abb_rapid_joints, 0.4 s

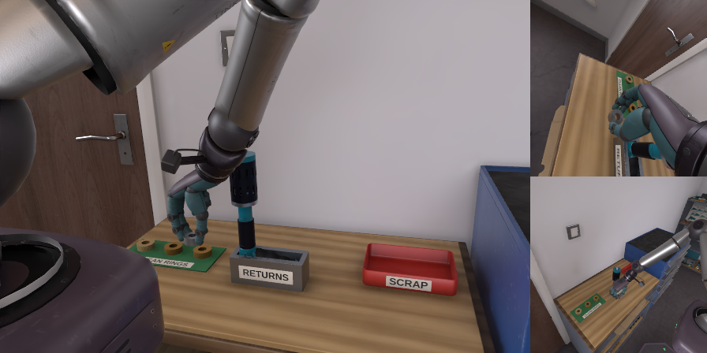R joints 41 60 48 107 -12 18 -69, 502 79 144, -1 0 -100, 41 91 0, 24, tips 15 27 124, 24 65 125, 6 67 125, -10 43 56, -22 42 51. Torso joints 787. Base. Camera -117 -279 466, 90 31 -30, 31 -95 -5
MoveAbsJ [41.5,60.0,47.9,106.8,-12.0,17.9,-69.4], vmax, fine, tool0;
g_MoveTo 24.0;
Set_thumb [15.1,26.7,124.0];
Set_index [24.1,64.7,125.3];
Set_middle [5.7,66.8,124.6];
Set_ring [-10.1,43.3,55.6];
Set_little [-21.9,41.5,51.1];
Set_torso [787.0];
Set_base [0.0,0.0,0.0];

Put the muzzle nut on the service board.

MoveAbsJ [27.7,66.8,31.8,113.5,2.2,-22.0,-54.1], vmax, fine, tool0;
g_MoveTo 9.4;
Set_thumb [16.8,41.3,120.1];
Set_index [22.7,56.9,123.0];
Set_middle [5.8,61.0,122.7];
Set_ring [-10.2,43.6,55.4];
Set_little [-21.5,41.5,51.1];
Set_base [-0.2,0.0,0.0];
